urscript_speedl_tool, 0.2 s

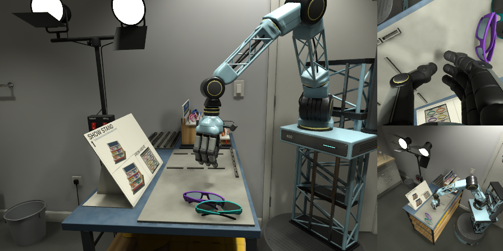R 74 335 875, -4 100 -6, -55 -7 -83, 12, tips 0 -18 176, 30 16 178, 0 17 178, -30 16 178. Base. Camera 452, -1 22 98, 100 3 0

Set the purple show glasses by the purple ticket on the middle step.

speedl(in_tool([0.088, 0.245, 0.056, 0.00, 0.06, -0.50]), a=5)
rq_move(235)
set_thumb([0.000, 0.000, 0.000])
set_index([0.000, 0.000, 0.000])
set_middle([0.000, 0.000, 0.000])
set_ring([0.000, 0.000, 0.000])
set_base([0.000, 0.000, 0.00])
